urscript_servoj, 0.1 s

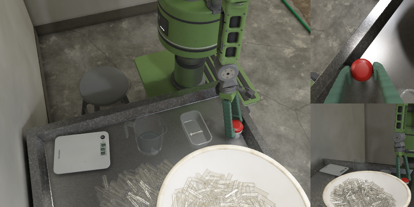R joints -84 56 116 98 12 32, 61 521 52, -19 20 -96, 72 70 0, 60. Torso joints 105. Camera 589 1149 1226, -18 -57 -80, -95 30 -1
servoj([-1.4605, 0.9707, 2.0230, 1.7186, 0.2113, 0.5551])
rq_move(146)
set_torso([0.105])

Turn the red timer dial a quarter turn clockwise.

servoj([-1.4684, 0.9759, 2.0192, 1.7237, 0.1986, 0.5833])
rq_move(162)
